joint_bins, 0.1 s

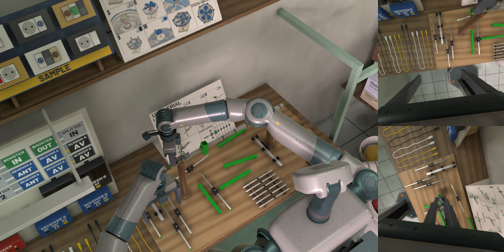R joints 111 -17 -110 51 -58 84 0, 634 202 320, -1 0 -100, 89 -46 0, 19. L joints 119 68 -97 127 111 -100 60, 433 360 368, 0 0 -100, 0 -100 0, 128. Torso joints 755. Base. Camera -242 569 1666, 57 -30 -77, -53 -85 -6

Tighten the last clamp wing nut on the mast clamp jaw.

128 128 128 127 128 128 126 53 128 128 128 128 128 128 128 255 128 128 128 128
